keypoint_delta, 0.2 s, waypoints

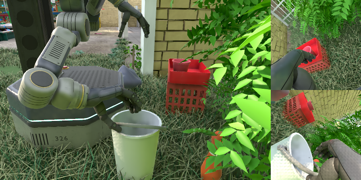R -26 270 452, 61 79 -1, 54 -40 74, 57, tips 15 11 124, 21 82 125, 4 83 125, -12 83 122, -28 86 109. L -8 79 845, 0 100 0, -100 0 -9, 96, tips 15 12 123, 21 -106 124, 4 -106 125, -13 -107 122, -28 -104 102. Camera 530, 0 37 93, 100 -1 0

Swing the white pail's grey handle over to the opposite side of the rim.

R510475525491500487481521491t500500500i500501500m500500500r500499500l500500500 L500500500500500500500500500
